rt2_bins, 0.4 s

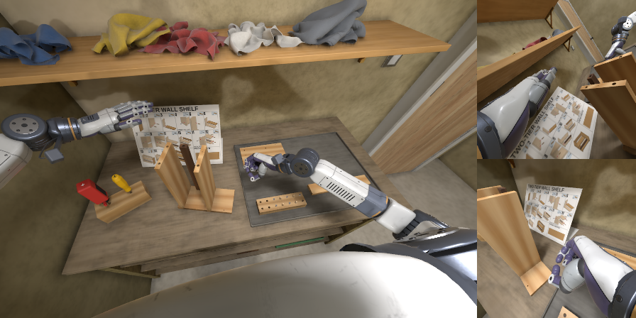R 457 -134 187, -9 63 -77, 98 17 3, 0, tips 18 36 103, 19 56 103, 6 43 73, -10 40 65, -21 39 59. L 594 205 348, 22 -49 -84, -34 77 -54, 29, tips 56 -104 74, 27 -144 97, 4 -153 102, -18 -145 97, -40 -123 85. Base. Head -14 52. Camera 123 -18 736, 60 -15 -79, -24 -97 0

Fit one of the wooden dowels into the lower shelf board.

0 118 85 90 89 115 167 232 126 114 135 125 142 136 128 128 131 128 128 130 128 128 130 128 128 128 128 128 128 177 128 128 128 128 128 128 128 128 128 128 128 128 128 128 128 128 128 128 128 128
